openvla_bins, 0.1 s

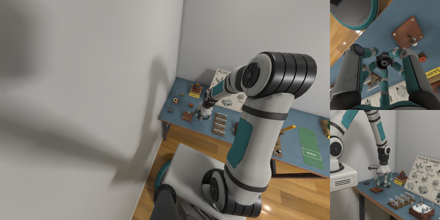R 268 44 894, 0 50 87, 41 -79 45, 47, tips 0 -39 147, 28 -10 148, 17 22 147, -17 23 147, -28 -10 149. Base. Camera 1738, 0 -49 -87

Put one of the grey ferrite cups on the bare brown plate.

128 126 125 128 128 128 53 128 128 128 128 128 128 128 128 128 128 128 128 128 128 128 128 128 128
